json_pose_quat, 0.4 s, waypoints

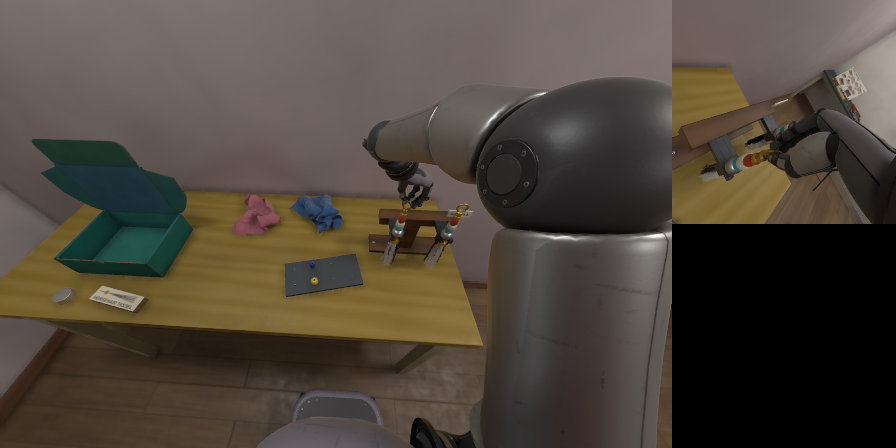R 545 -157 310, 0 1 -100, 30 -95 -1, 3, tips 12 31 103, 18 43 104, 4 51 105, -11 44 102. Base. Camera 128 3 694, 65 3 -76, 5 -100 0
{"arm": {"position": [0.545, -0.157, 0.310], "rotation": [0.004, -0.988, -0.153, -0.003], "gripper": 0.003, "thumb": [0.012, 0.031, 0.103], "index": [0.018, 0.043, 0.104], "middle": [0.004, 0.051, 0.105], "ring": [-0.011, 0.044, 0.102]}, "base": [0.000, 0.000, 0.000]}

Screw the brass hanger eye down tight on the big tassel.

{"arm": {"position": [0.544, -0.157, 0.310], "rotation": [0.004, -0.999, -0.046, -0.001], "gripper": 0.000, "thumb": [0.014, 0.044, 0.099], "index": [0.017, 0.035, 0.101], "middle": [0.004, 0.046, 0.103], "ring": [-0.011, 0.043, 0.102]}, "base": [0.000, 0.000, -0.001]}
